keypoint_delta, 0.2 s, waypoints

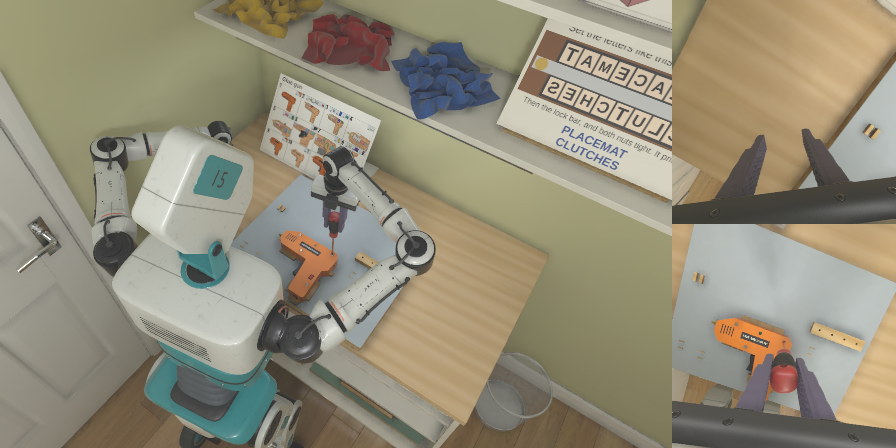R 42 1127 858, 0 100 0, 93 0 -38, 33. L -299 1251 1076, 0 100 0, 99 0 13, 55. Base. Camera 1342, 3 79 61, 100 -4 0

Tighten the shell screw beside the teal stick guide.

R500502500521500513479500489 L500500500 B500500500
